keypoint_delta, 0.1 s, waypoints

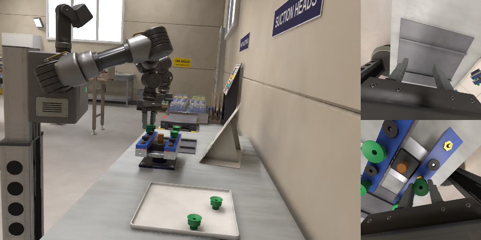R -126 284 1377, -1 100 -1, -70 -1 -71, 33. L -87 284 1797, 0 100 0, 100 0 -9, 61. Base. Camera 450, 1 18 98, 100 -7 0

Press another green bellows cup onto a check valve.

R500503502497500498504501505 L501500498500500501500500501 B500500500
